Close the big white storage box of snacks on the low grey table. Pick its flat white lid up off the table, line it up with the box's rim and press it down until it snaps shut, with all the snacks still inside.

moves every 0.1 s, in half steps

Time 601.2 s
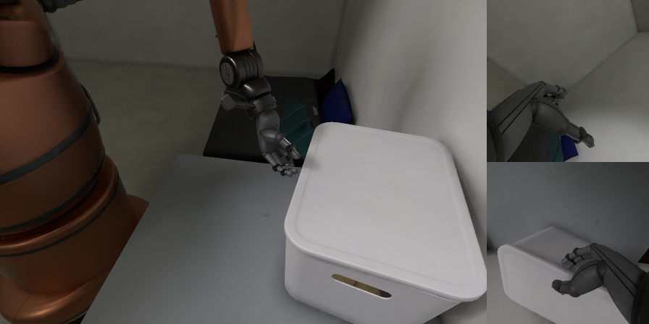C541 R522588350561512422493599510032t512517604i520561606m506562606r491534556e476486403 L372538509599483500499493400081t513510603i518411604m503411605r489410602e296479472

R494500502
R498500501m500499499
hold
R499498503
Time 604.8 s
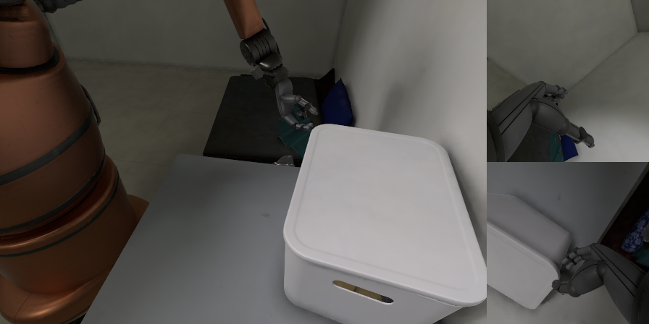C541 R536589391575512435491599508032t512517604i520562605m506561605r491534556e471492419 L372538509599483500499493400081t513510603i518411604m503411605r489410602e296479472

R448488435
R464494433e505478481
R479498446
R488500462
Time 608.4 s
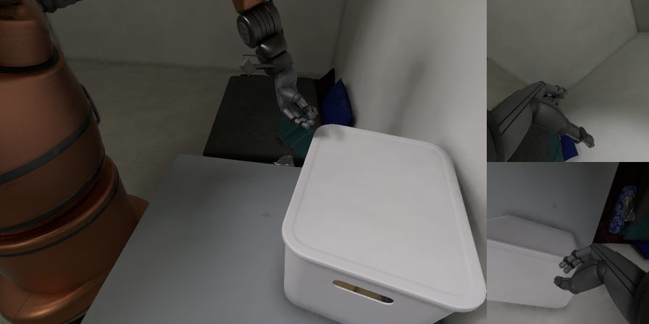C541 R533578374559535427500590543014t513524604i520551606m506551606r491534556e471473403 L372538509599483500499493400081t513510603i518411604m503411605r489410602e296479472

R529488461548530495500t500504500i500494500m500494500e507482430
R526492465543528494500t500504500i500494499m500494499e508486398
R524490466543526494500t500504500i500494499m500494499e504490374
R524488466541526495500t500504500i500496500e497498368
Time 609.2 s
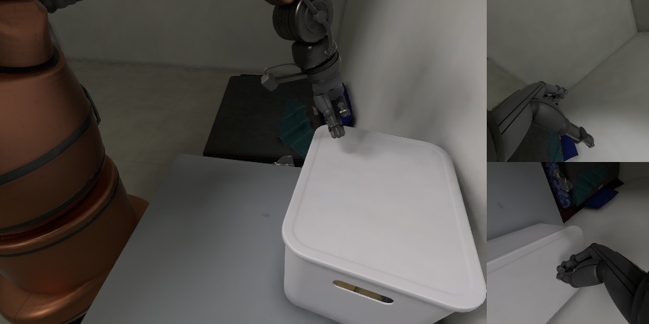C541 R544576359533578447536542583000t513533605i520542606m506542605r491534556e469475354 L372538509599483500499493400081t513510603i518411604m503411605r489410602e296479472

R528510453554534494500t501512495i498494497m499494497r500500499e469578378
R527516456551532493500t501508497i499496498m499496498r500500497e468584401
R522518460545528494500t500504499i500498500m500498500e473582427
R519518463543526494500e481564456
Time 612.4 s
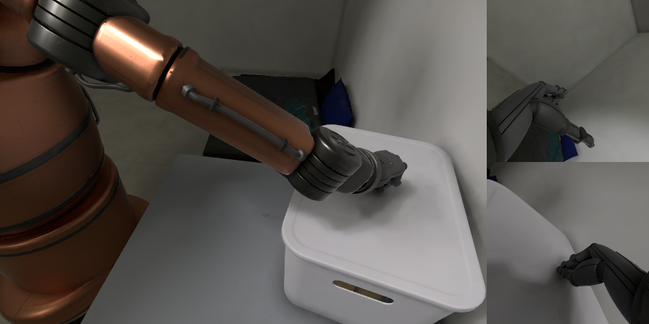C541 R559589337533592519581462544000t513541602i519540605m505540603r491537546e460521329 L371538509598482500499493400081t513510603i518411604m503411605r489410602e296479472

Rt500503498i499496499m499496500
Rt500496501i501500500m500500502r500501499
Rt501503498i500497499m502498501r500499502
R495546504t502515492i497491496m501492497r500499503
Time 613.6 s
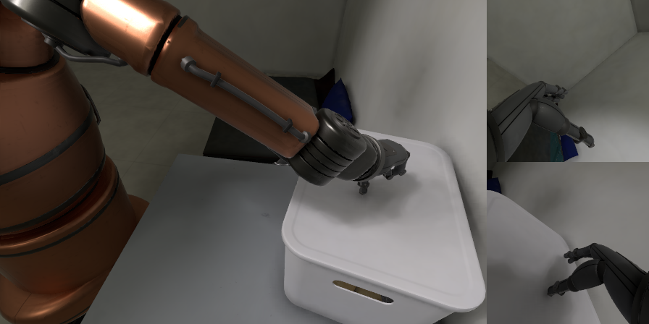C541 R558584338532593518581463545060t512506607i522579607m506578608r491535553e459513327 L372538509599483500499493400081t513510603i518411604m503411605r489410602e296479472

R480436504t501477494i498510497m499511497e507396512
R472434506t500494498e506396519
R461430510500500500500t500503501e499386529
R452426514m500501500e490386533
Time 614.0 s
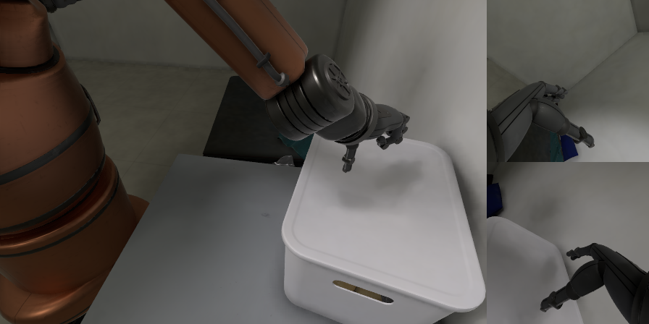C541 R550568340532593518581464545081t513488603i520587605m505589605r491534555e460489331 L372538509599483500499493400081t513510603i518411604m503411605r489410602e296479472

R451430512e487400536
R459442511e487420536
R474460509e490448526
R483478505e493472514
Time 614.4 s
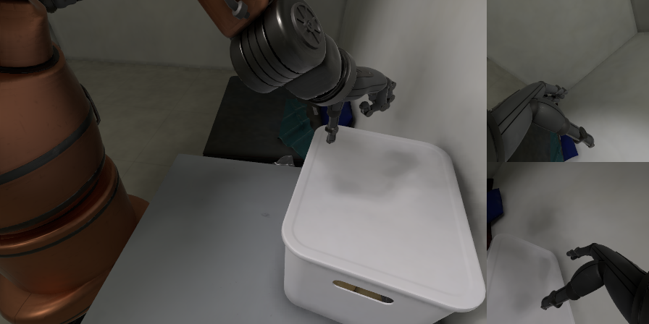C541 R543557342532593518582464545081t513489603i520587605m505590605r491534555e457471338 L372538509599483500499493400081t513510603i518411604m503411605r489410602e296479472

R492492501
hold
hold
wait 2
R501500502
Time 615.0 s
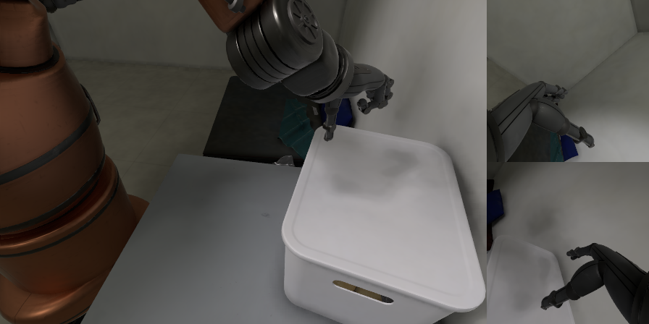C541 R542556342532593518582464545081t513489603i520587605m505590605r491534555e457470339 L372538509599483500499493400081t513510603i518411604m503411605r489410602e296479472

hold
R501500502
hold
hold
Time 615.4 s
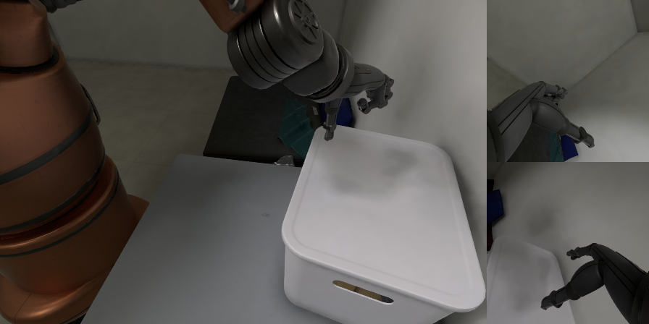C541 R542556343531593518582464545081t513489603i520587605m505590605r491534555e457470339 L372538509599483500499493400081t513510603i518411604m503411605r489410602e296479472

hold
hold
hold
hold
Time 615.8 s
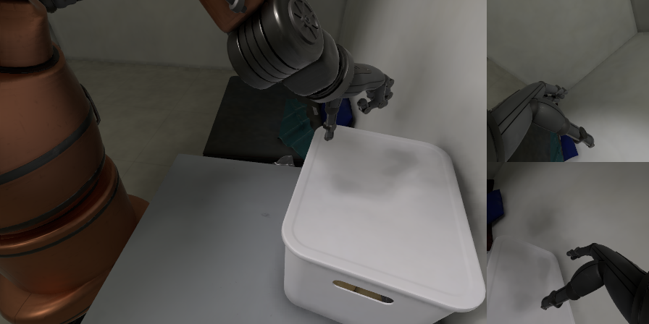C541 R542556343531593518582464545081t513489603i520588605m505590605r491534555e457470339 L372538509599483500499493400081t513510603i518411604m503411605r489410602e296479472

hold
hold
hold
hold
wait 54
done
